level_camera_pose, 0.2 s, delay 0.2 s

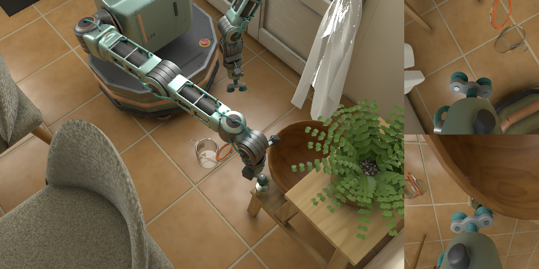R 96 1159 491, 9 99 -7, 81 -12 -58, 0. L 54 1249 896, 12 92 -38, -99 15 5, 40. Camera 1494, -6 87 49, 100 7 0
R524790373509599493581488442000 L513812474512592462401515505040

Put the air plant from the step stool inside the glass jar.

hold
